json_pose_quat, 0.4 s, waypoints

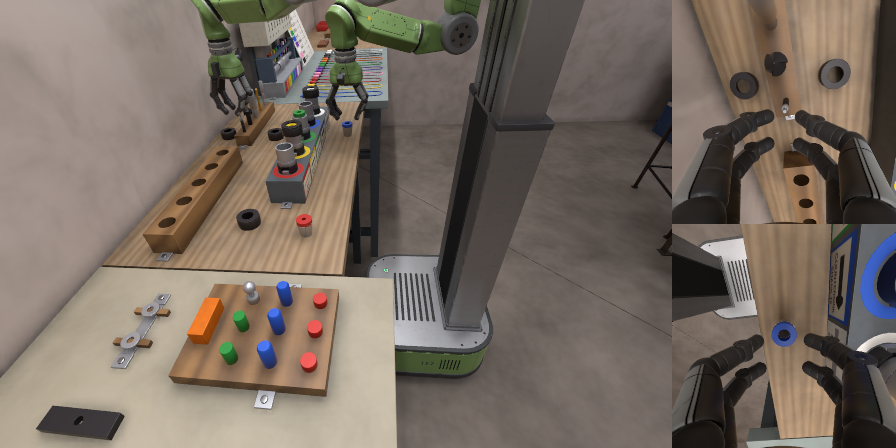R 277 -162 923, 0 0 -100, 100 -9 0, 44, tips 18 -30 146, 18 30 146, -18 30 146, -18 -30 146. L 604 -96 976, 5 -3 -100, -97 24 -6, 22, tips 18 19 147, 18 -19 146, -18 -19 147, -18 19 147. Base. Camera 191 821 1304, 12 -76 -64, -99 -10 -7
{"right": {"position": [0.277, -0.162, 0.923], "rotation": [0.001, 0.738, 0.675, 0.000], "gripper": 0.044, "thumb": [0.018, -0.030, 0.146], "index": [0.018, 0.030, 0.146], "middle": [-0.018, 0.030, 0.146], "ring": [-0.018, -0.030, 0.146]}, "left": {"position": [0.604, -0.096, 0.976], "rotation": [0.010, -0.617, 0.786, -0.027], "gripper": 0.022, "thumb": [0.018, 0.019, 0.147], "index": [0.018, -0.019, 0.146], "middle": [-0.018, -0.019, 0.147], "ring": [-0.018, 0.019, 0.147]}, "base": [0.000, 0.000, 0.000]}

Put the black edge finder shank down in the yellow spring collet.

{"right": {"index": [0.018, 0.030, 0.147]}, "left": {"position": [0.606, -0.095, 0.923], "rotation": [0.013, -0.617, 0.786, -0.029], "index": [0.018, -0.019, 0.147]}}
